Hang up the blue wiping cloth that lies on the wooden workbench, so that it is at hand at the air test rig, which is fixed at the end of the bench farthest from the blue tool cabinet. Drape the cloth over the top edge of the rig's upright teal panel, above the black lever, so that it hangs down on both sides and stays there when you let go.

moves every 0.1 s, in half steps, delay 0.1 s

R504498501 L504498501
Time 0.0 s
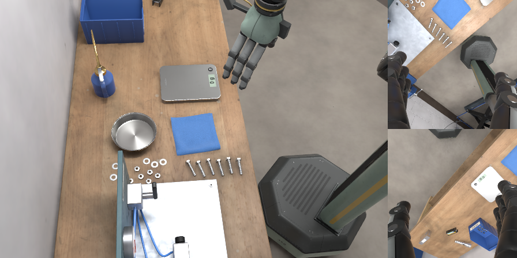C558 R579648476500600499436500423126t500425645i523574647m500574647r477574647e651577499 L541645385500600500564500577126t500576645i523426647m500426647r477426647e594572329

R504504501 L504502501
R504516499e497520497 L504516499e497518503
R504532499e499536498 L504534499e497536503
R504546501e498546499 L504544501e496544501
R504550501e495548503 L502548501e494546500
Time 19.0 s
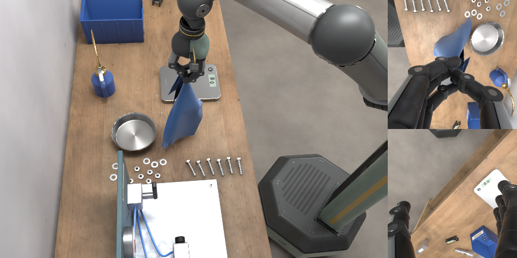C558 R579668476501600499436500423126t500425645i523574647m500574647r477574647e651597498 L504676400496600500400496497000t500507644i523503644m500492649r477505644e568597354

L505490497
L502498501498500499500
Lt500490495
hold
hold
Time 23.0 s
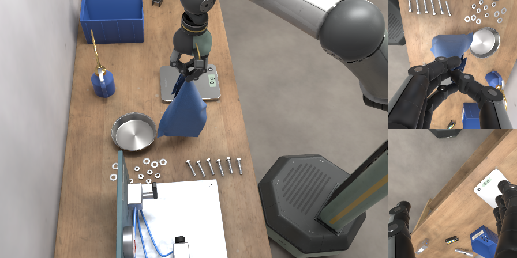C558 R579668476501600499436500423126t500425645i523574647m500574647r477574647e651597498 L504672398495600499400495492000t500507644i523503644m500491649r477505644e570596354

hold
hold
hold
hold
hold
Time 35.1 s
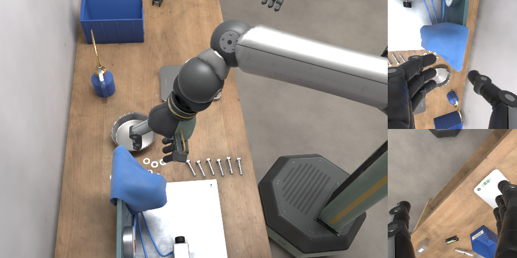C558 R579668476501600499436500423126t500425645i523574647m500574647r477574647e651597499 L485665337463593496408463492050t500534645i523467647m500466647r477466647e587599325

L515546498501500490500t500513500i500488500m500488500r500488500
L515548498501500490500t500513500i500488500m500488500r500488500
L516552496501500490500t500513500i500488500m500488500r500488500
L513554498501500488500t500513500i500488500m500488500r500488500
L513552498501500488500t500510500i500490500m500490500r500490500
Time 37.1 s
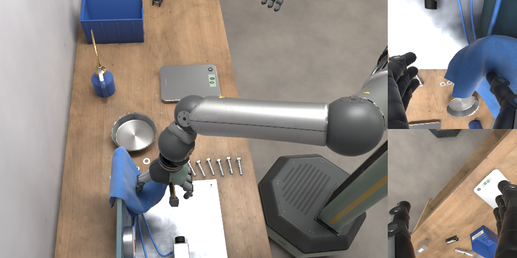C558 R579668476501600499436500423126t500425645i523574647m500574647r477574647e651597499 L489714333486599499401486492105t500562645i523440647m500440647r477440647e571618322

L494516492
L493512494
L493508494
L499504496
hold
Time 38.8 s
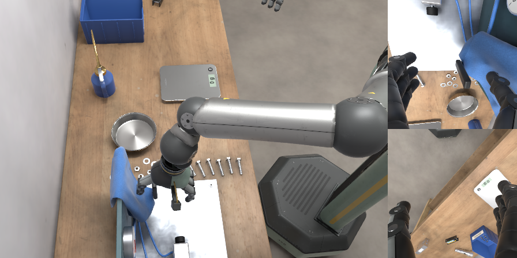C558 R579668476501600499436500423126t500425645i523574647m500574647r477574647e651597499 L490709330486599499401485492105t500562645i523440647m500440647r477440647e574615321

L508410500
L510406501
L513404504
L517404507
L519408507
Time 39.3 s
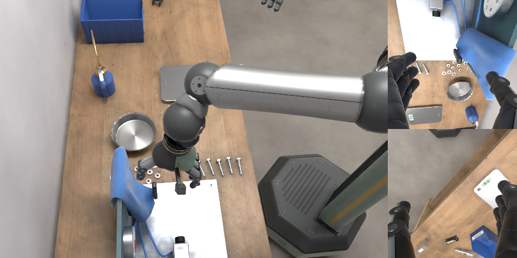C558 R579668476501600499436500423126t500425645i523574647m500574647r477574647e651597499 L493685331485599499401485492105t500562645i523440647m500440647r477439647e580604326

L519414506
L517424505
L513438504
L511450505
L508470502
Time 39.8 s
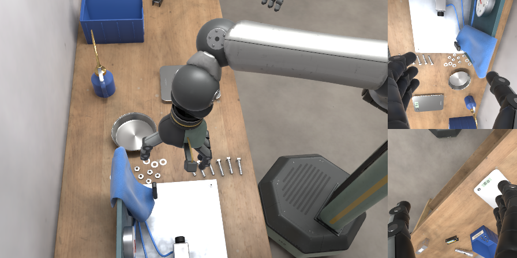C558 R579668476501600499436500423126t500425645i523574647m500574647r477574647e651597499 L496664333485599499401485492105t500562645i523440647m500440647r477439647e585594334

hold
hold
hold
hold
hold
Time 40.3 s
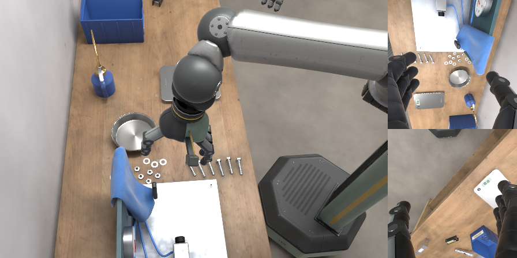C558 R579668476501600500436500423126t500425645i523574647m500574647r477574647e651597499 L497660333486599499401486492105t500562645i523440647m500440647r477439647e585592336

L506498502
L504500501
hold
hold
hold
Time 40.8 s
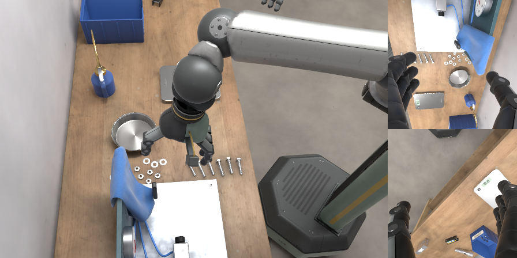C558 R579668476501600499436500423126t500425645i523574647m500574647r477574647e651597499 L497660333486599499401486492105t500562645i523440647m500440647r477439647e585593336

hold
hold
hold
hold
hold
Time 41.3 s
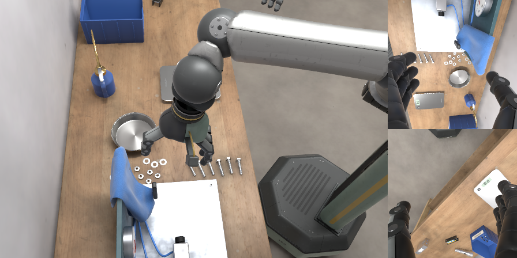C558 R579668476501600499436500423126t500425645i523574647m500574647r477574647e651597499 L497661333486599499401486492105t500562645i523440647m500440647r477439647e585593336

hold
hold
hold
hold
hold
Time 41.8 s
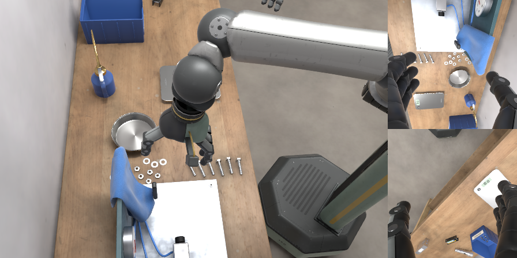C558 R579668476501600499436500423126t500425645i523574647m500574647r477574647e651597499 L497661333486599499401486492105t500562645i523440647m500440647r477439647e585593336

done
